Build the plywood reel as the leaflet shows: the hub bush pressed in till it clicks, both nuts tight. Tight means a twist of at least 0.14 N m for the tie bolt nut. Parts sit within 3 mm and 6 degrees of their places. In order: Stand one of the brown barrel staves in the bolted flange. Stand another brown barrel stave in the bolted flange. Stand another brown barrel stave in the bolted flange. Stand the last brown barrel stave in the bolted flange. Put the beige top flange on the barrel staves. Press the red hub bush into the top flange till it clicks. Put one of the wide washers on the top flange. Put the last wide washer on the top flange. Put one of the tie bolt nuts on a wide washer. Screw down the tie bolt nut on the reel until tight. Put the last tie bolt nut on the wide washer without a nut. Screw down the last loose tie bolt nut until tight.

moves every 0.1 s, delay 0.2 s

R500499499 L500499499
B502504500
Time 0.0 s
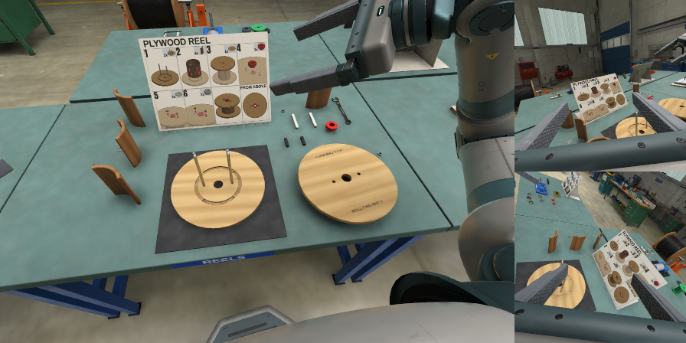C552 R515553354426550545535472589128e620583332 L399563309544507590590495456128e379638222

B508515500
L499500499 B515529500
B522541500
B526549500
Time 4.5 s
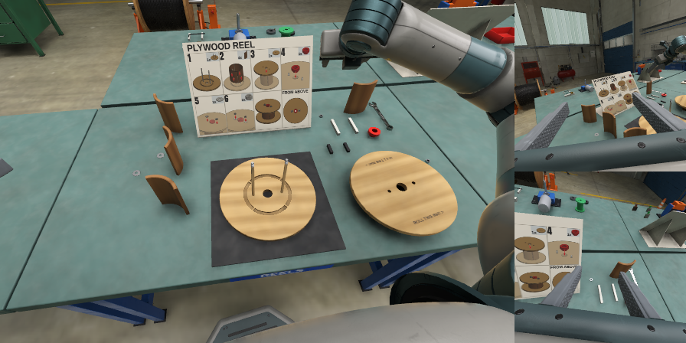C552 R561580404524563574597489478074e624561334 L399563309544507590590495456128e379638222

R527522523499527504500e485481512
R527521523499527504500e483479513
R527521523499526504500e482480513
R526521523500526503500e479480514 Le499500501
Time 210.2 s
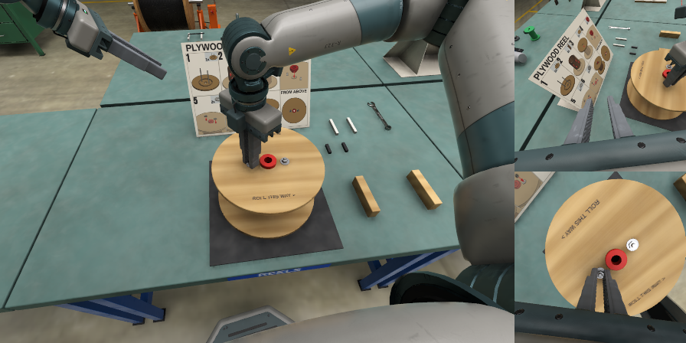C552 R498610341500600500563500423028e582530352 L446572380557574536553500415029e361545288

R501494499
R501491499
R500491499
R500494499500496500500
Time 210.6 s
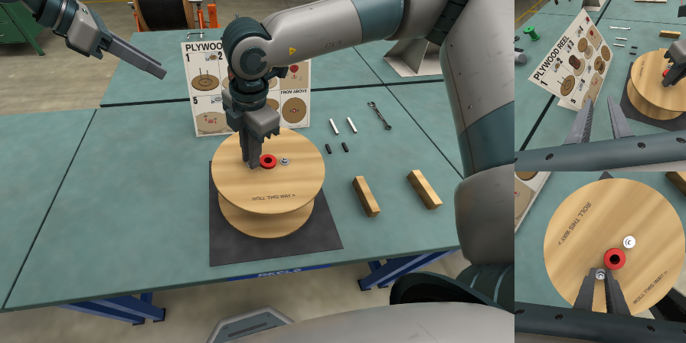C552 R498609341500600500560500420018e582529352 L446572380557574536553500415029e361545288

R501497499500477500500
R501499499500456500500
R501500499500438500500
R501500499500429500500e500510502
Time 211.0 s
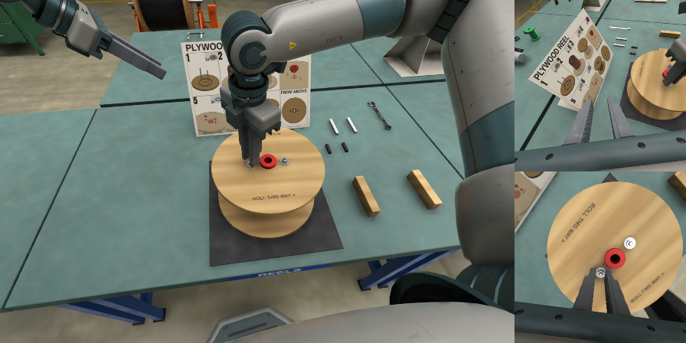C552 R498607341500600500573500432018e582529352 L446572380557574536553500415029e361545288

R501499499500426500500
R500499499500425500500
R500499499500424500500
R500499499500424500500e499509502
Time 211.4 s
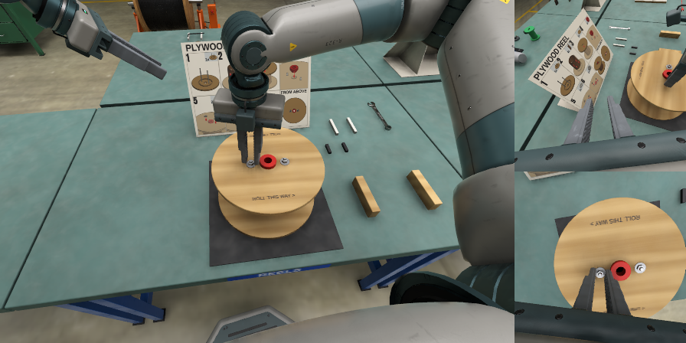C552 R498608341500600500600500501018e582532352 L446572380557574536553500415029e361545288

R501500499500424500500
R501500499500425500500
R501500499500425500500
R501499499500424500500e499507501
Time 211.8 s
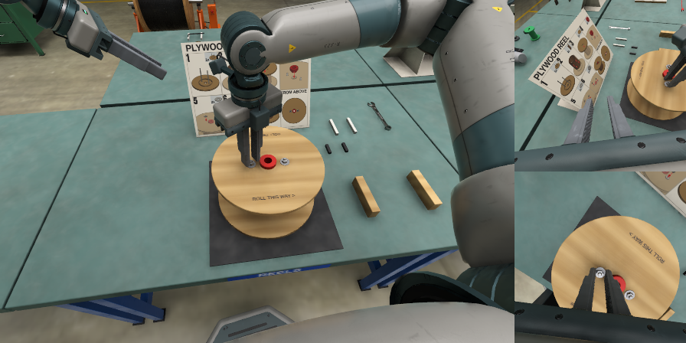C552 R498608341500600500568500573018e582535353 L446572380557574536553500415029e361545288

R501499499500424500500
R500499499500424501500
R500499499500424501500
R501499499500425500500e499507501
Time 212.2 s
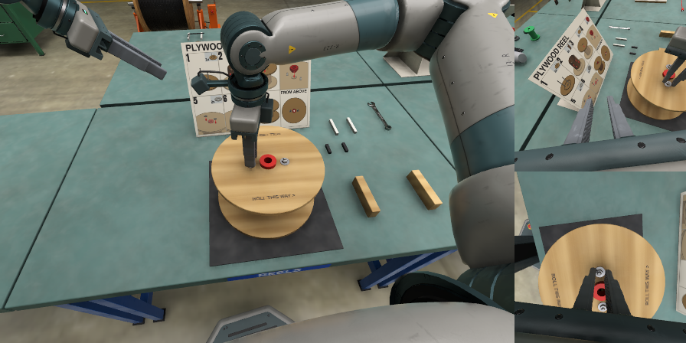C552 R498607341500600500494500600018e582537353 L446572380557574536553500415029e361545288

R501499499500425500500
R500499499500425500500
R500500499500424500500
R500500499500424500500e498507501
